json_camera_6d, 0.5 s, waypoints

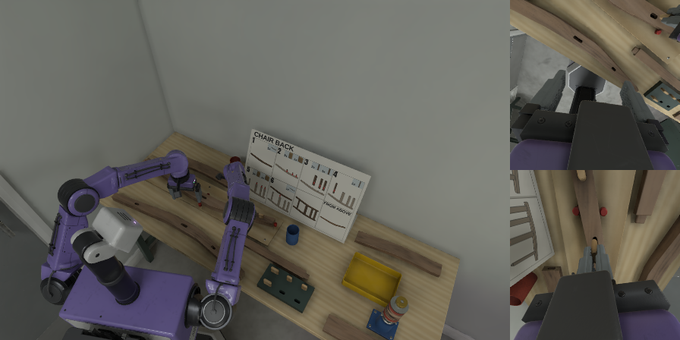R -78 146 1546, 3 66 75, -34 72 -61, 9. L -273 108 1357, 3 65 76, 99 11 -13, 94. Base. Camera 1381, -3 -65 -76
{"right": {"position": [-0.078, 0.146, 1.546], "rotation": [0.941, 0.234, -0.246, -0.338, 0.716, -0.611], "gripper": 0.009}, "left": {"position": [-0.273, 0.108, 1.357], "rotation": [0.167, -0.749, 0.641, 0.985, 0.108, -0.131], "gripper": 0.094}, "base": [0.000, 0.000, 0.000]}

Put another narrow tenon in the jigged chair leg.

{"right": {"position": [-0.080, 0.151, 1.556], "rotation": [0.937, 0.240, -0.254, -0.347, 0.717, -0.605], "gripper": 0.000}, "left": {"position": [-0.273, 0.108, 1.356], "rotation": [0.167, -0.749, 0.641, 0.985, 0.108, -0.131], "gripper": 0.094}, "base": [0.000, 0.000, 0.000]}
